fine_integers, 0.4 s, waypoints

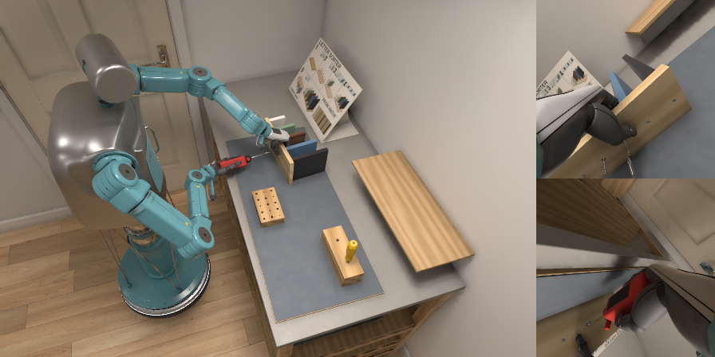R 441 35 69, 99 15 -4, -15 85 -50, 35, tips 7 21 123, 22 70 125, 5 74 126. L 626 27 96, 6 1 -100, -99 -11 -6, 9, tips 15 -35 124, 21 -59 125, 1 -59 125. Base. Camera 302 -980 1219, 16 61 -78, 97 -26 0
44080,3493,6909,-5375,15257,-2832,3548,655,2113,12316,2223,6968,12549,476,7352,12628,62580,2667,9587,-23012,20663,-621,894,1483,-3531,12376,2056,-5902,12519,73,-5948,12509,0,0,0

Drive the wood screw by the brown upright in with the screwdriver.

44359,3546,6947,-5346,15269,-2868,2002,804,5165,11411,2066,4958,11937,483,5921,12202,62050,2875,8579,-23072,20747,-299,0,1939,-6772,10784,1954,-3663,11473,487,-4615,11924,-29,-8,2
